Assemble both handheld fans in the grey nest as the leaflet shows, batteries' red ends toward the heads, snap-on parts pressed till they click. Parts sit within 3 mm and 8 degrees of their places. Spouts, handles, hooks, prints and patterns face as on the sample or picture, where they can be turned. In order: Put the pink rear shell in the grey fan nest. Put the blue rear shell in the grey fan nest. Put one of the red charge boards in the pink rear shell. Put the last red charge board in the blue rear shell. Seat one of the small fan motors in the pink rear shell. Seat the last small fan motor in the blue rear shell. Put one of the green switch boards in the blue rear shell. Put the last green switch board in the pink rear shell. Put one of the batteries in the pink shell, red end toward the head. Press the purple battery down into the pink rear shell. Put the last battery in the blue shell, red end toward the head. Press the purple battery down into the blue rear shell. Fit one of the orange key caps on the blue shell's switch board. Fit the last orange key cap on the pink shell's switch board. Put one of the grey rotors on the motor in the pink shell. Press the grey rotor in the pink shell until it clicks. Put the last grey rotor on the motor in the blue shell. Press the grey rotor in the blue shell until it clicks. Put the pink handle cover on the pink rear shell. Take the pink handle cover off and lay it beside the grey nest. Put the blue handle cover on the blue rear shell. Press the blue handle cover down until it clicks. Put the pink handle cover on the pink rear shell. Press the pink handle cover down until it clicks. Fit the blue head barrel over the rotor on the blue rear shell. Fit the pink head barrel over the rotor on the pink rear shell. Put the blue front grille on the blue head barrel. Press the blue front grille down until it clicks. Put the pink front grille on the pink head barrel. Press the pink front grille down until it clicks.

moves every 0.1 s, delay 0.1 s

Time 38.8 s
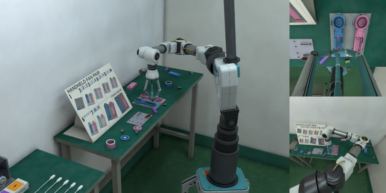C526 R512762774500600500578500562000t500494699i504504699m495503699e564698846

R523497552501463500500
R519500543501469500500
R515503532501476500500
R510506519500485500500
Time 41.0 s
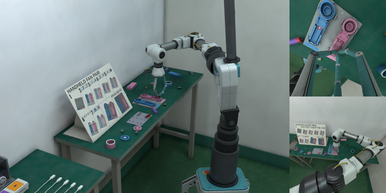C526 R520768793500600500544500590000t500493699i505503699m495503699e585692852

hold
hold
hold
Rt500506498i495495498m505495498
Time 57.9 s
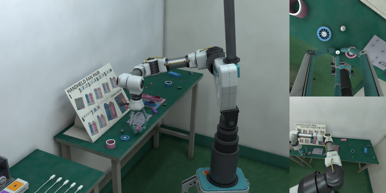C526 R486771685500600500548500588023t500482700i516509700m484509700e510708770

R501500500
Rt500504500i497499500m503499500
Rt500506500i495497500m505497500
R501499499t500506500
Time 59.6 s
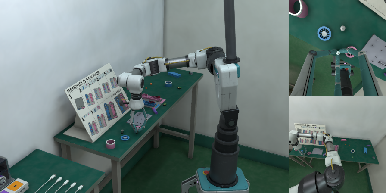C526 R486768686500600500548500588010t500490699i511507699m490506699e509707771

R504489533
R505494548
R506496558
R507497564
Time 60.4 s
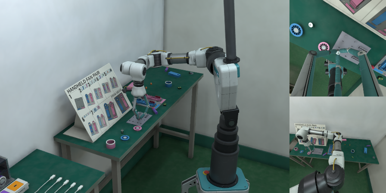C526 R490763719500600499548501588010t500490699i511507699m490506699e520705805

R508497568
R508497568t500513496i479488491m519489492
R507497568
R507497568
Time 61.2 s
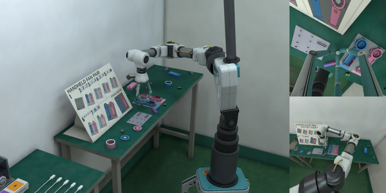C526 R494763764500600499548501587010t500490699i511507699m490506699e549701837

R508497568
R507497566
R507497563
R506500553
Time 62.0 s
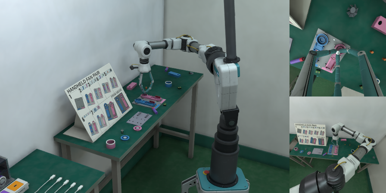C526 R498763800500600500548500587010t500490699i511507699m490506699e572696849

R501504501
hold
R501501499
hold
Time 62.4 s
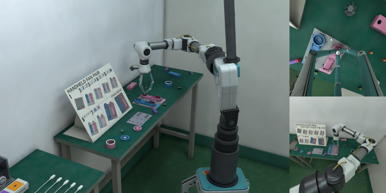C526 R498765801500600500548500587010t500490699i511507699m490506699e572696849

R501500499
hold
hold
Rm519491492
hold
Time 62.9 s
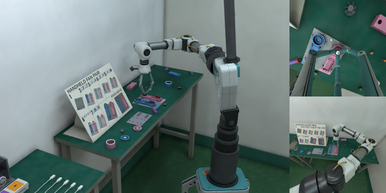C526 R498766801500600500548500587010t500490699i511507699m490506699e572696849

hold
R500499498
R500500498
R500502498
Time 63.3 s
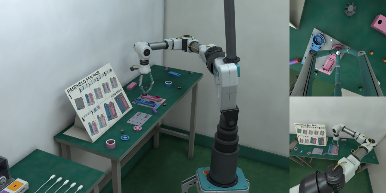C526 R498766801500600500548500587010t500490699i511507699m490506699e572696849

R501503498
R501504499
R501505499
R501506499
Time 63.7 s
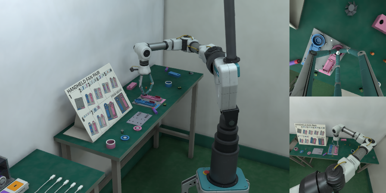C526 R498767801500600500548500587010t500490699i511507699m490506699e572697849

R501507499
R501507499
R501507499
hold
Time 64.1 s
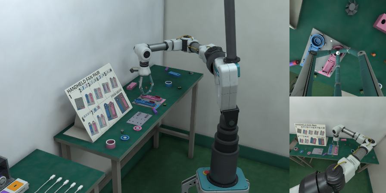C526 R497769800500600500548500587010t500490699i511507699m490506699e572697849

hold
hold
R501502499
R501501499t500510497i485491494m514492495
R501500499t500503499i495497498m505497498
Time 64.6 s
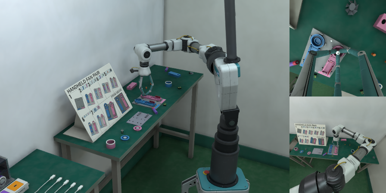C526 R497769800500600500548500587010t500490699i510507699m490506699e572697849

Rt500499500i501500500m499500500
R501499499t500499500i501501500m499501500
Rt500498500i502501500m498501500
R501498499t500497500i502501500m498501500
R501496499t500496500i503502500m497502500
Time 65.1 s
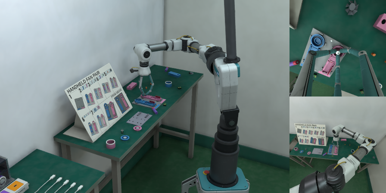C526 R497769800500600500548500587013t500488699i512507699m489507699e572697849

R501492499t500496501i503502501
R501490499t500496501i503502501m497502501
R501490499i500500501m500500501
R501491499
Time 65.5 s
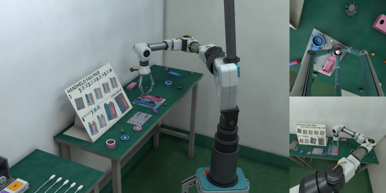C526 R497767800500600500548500587021t500484700i515509700m485509699e572697849

Rm500499500
Ri500499500
hold
hold
Rt500503500i497498500m502499500
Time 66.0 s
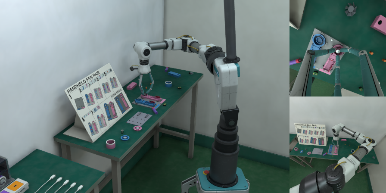C526 R497765800500600500548500587020t500484700i514508700m486508699e572696849

R501499499t500505500i495497500m504498500
R502500500t500505500i495497500m504498500
R502501500t500504500i496498500m504498500
R502502500t500503499i495497498m504498499
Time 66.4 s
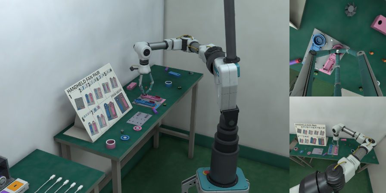C526 R498766801500600500548500587009t500489700i509505700m490506699e572696849

R502503499t500508497i490494496m510494496
R501504499t500501500i501500500m501499500
R501504499t500498501
R501505499t500497502i503502502m497501502
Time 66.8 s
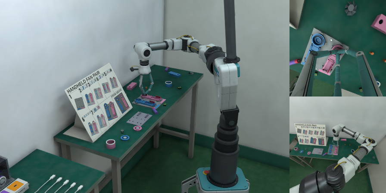C526 R498767801500600500548500587002t500492699i506503698m494504698e572697849

R501506499t500499501i504502502
R501506499i504503502m497502502
hold
Ri505503503m496502503
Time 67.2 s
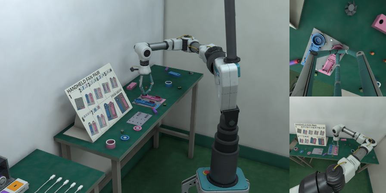C526 R498767801500600500548500587003t500491700i506503698m494504698e572697849

hold
Rt500500499i505503503m495502503
Ri506504503m494502503
hold
Rm493503503
R501505500t500496500i510506503m489505503
R501501500t500496501i511507504m488505504
R501495499500500500500i512507504m488506504
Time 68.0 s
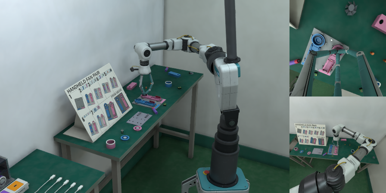C526 R498767801500600500548500587009t500488699i510506700m493504698e572697849

R501486496i500500499m491505503
R500477491500498501500t500498500i500499498m498501499e496493499
R499480479500494500500t500495500i500500498m500500498
R497488466500490500500m501500498
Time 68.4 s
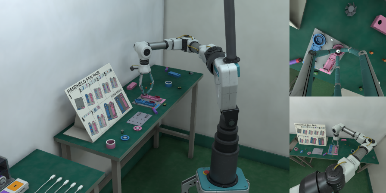C526 R498763799500600500548500588021t500485700i515509700m483509701e571696848

R494495450500485500500i501500500m501500499
R493498439500482500500
R491499432500480500500
R489500430500479500500
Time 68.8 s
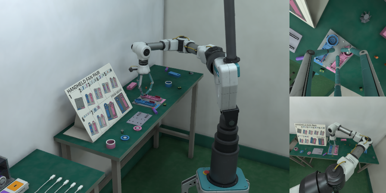C526 R495762784500600500532500595024t500482700i516509700m484509700e558699842

R488500429500479500500
R487500428500478500500
R486500428500478500500e450507458
R484500429500478501500
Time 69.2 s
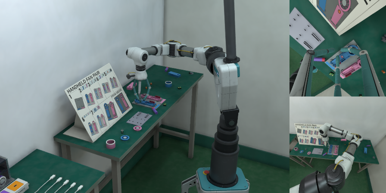C526 R491762761501600500509500600024t500482700i516509700m484509700e540702830

R483500430500479501500
R482500430499478501500
R481500430499478500500
R480501430500478500500
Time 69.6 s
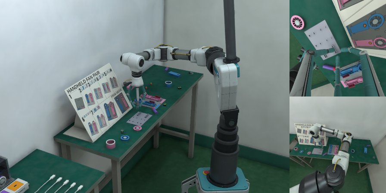C526 R485762738500600500484500599024t500482700i516509700m484509700e525703813

R479500430500479501500
R478500431500479501500
R477500432499478501500
R475501433499478501500
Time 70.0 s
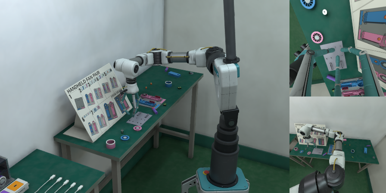C526 R478763719501600500463500593024t500482700i516509700m484509700e516703797

R475500436499479501500
R477500441500481501500
R482501453500485501500
R487502466500489501500
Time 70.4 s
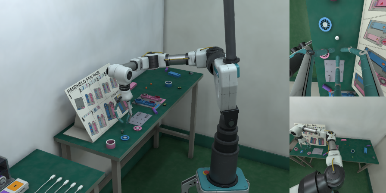C526 R469763696501600500440500580024t500482700i516509700m484509700e508701772

R492504480
R496506490
R499505496
hold
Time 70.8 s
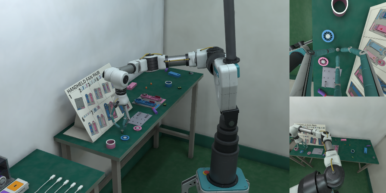C526 R466765689500600500435500576024t500482700i516509700m484509700e508701767

R501501499
hold
hold
hold
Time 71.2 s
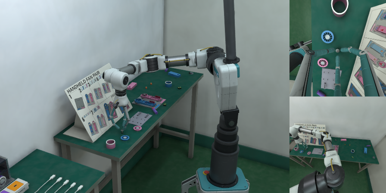C526 R466766689500600500435500576024t500482700i516509700m484509700e508702767

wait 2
R501501500
R501504500
R502508500
R502511500
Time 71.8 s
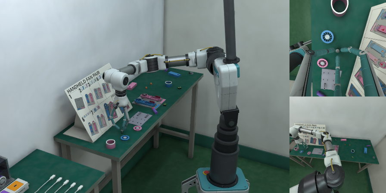C526 R466767689500600500435500576024t500482700i516509700m484509700e508702767

R502511500
R502509500
hold
R501502499
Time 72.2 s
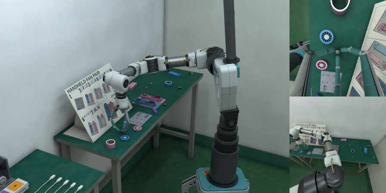C526 R466770689500600500435500576024t500482700i516509700m484509700e508704768

hold
R501500499t500504500i497498500m503498500
Rt500506500i495497500m505497500
Rt500506500i495497500m505497500
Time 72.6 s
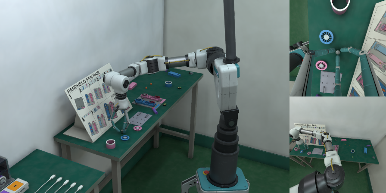C526 R466771689500600500435500576017t500486700i513507700m487508700e508704768

Rt500506500i495497500m505497500
Rt500501500i499500500m505497500
Rt500505498i494497498m505497498
Rt500511495i487492494m512493494
Rt500512495i484491493m514492493
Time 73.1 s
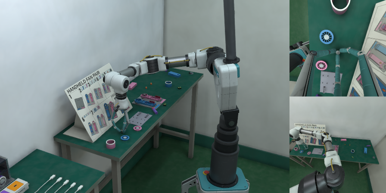C526 R466771689500600500435500576012t500489700i512507700m489506700e508704768

hold
hold
R501494500i484490493m514492494
R502489501500499500500t500511496m515492494
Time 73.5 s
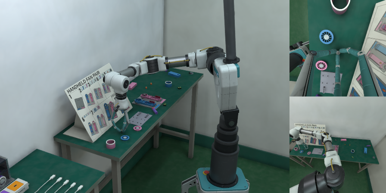C526 R466771689500600500435500576010t500490699i511507700m490506699e508704768

R505484507
R511484515t500512496
R518487528i483489492m516491493
R525491541
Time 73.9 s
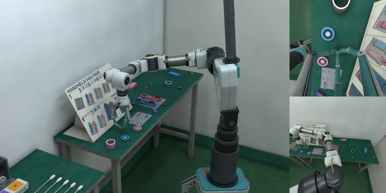C526 R469766694500600500434500575010t500490699i511506700m490506699e509702773

R530494552i482489492m517491493
R532496558t500513496
R533496561
R532496563t500513495i481488491m518490492
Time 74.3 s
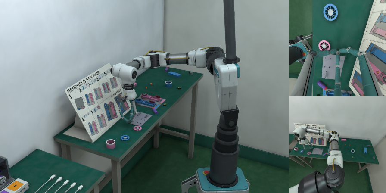C526 R477765709499600500434500575010t500490699i511506700m490506699e512703788

R531496564t500514495
R529496565m519490492
R527496565i480488491
R525496566
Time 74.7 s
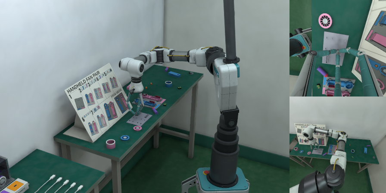C526 R487764730499600499434500575010t500490699i511506699m490506699e522703808

R521496567
R517496568
R511496569
R505496569
